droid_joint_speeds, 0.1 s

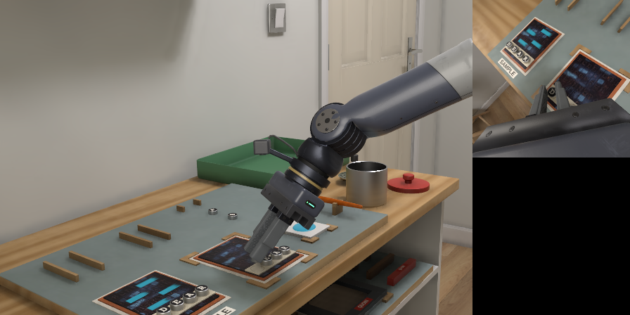R joints 9 3 114 39 37 -65, 453 23 58, 55 30 -78, 49 -87 1, 18. Torso joints 295. Camera 297 832 414, 21 -95 -25, -98 -21 -4

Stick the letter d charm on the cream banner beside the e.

[0.01, 0.07, 0.08, 0.15, -0.11, -0.18, 0.88, 0.000]
